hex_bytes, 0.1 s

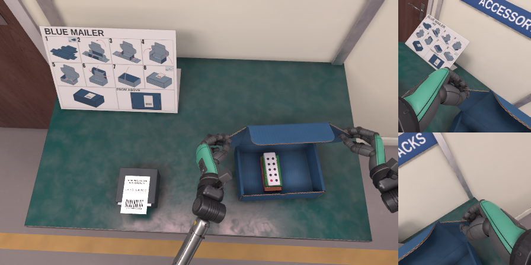R 407 870 375, -69 44 58, 64 0 77, 0, tips 16 43 122, 21 55 124, 4 59 125, -12 64 121, -28 55 110. L 76 864 357, 63 42 65, 71 2 -71, 0, tips 15 -44 123, 21 -55 126, 4 -59 124, -13 -59 120, -28 -55 109. Base. Camera 1848, 0 91 40, 100 0 0

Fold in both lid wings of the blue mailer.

7EF7B97F077E803838FFF8008008008007F47FA7FC7F07FE8008008008008008007ED8477FA8837FA7BBFFF800800800800800800800800800800800800800800800800800800
